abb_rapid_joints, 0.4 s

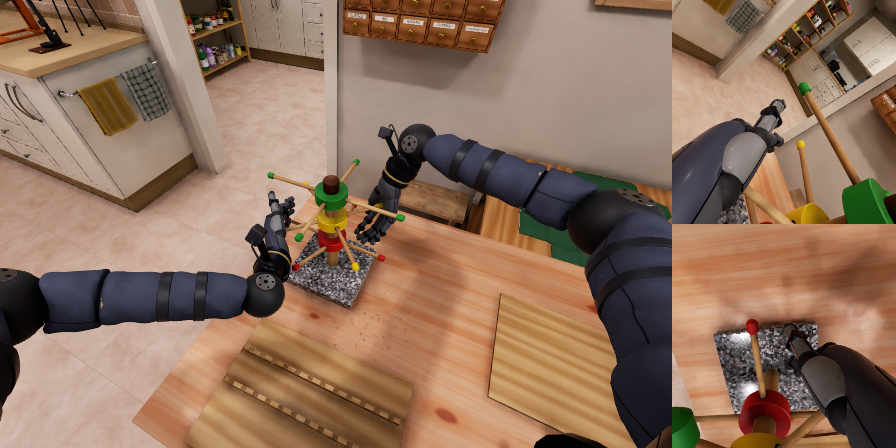R joints 73 40 -79 78 100 -76 115, 581 -123 156, -14 88 -46, 7 -46 -89, 0, tips 56 104 75, 21 106 124, 4 107 126, -13 107 121, -32 103 103. L joints 70 26 -108 106 -23 -69 -159, 590 -26 191, 60 -80 -9, -78 -60 15, 0, tips 56 -104 75, 21 -105 125, 4 -106 126, -12 -107 122, -32 -102 104. Torso joints 669. Base. Head -10 47. Camera 129 -13 640, 67 -12 -73, -17 -99 0
T_ROB_R: MoveAbsJ [73.3,39.5,-78.8,77.7,100.4,-76.2,114.7], vmax, fine, tool0;
T_ROB_R: g_MoveTo 0.0;
T_ROB_R: Set_thumb [55.7,103.7,74.7];
T_ROB_R: Set_index [20.7,105.9,124.1];
T_ROB_R: Set_middle [3.8,106.8,125.6];
T_ROB_R: Set_ring [-12.7,106.9,121.5];
T_ROB_R: Set_little [-31.9,103.0,102.9];
T_ROB_L: MoveAbsJ [70.3,26.1,-107.7,105.7,-22.7,-68.9,-159.3], vmax, fine, tool0;
T_ROB_L: g_MoveTo 0.0;
T_ROB_L: Set_thumb [55.7,-103.6,74.8];
T_ROB_L: Set_index [20.7,-104.7,124.5];
T_ROB_L: Set_middle [4.0,-106.5,125.6];
T_ROB_L: Set_ring [-12.4,-106.8,121.6];
T_ROB_L: Set_little [-31.6,-102.1,103.7];
Set_torso [668.9];
Set_base [0.0,0.0,0.0];
Set_head [-9.7,46.9];

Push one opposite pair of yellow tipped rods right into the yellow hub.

T_ROB_R: MoveAbsJ [73.3,39.3,-79.0,78.6,99.7,-75.3,115.3], vmax, fine, tool0;
T_ROB_R: Set_thumb [55.8,103.7,74.7];
T_ROB_R: Set_index [20.7,105.9,124.2];
T_ROB_R: Set_middle [3.8,107.0,125.8];
T_ROB_R: Set_little [-32.3,103.8,102.3];
T_ROB_L: MoveAbsJ [70.1,24.7,-107.2,105.4,-22.1,-70.2,-159.8], vmax, fine, tool0;
T_ROB_L: Set_thumb [55.8,-103.8,74.8];
T_ROB_L: Set_index [20.7,-106.0,124.0];
T_ROB_L: Set_middle [4.0,-106.3,125.6];
T_ROB_L: Set_ring [-12.3,-106.6,121.7];
T_ROB_L: Set_little [-31.9,-103.7,103.3];
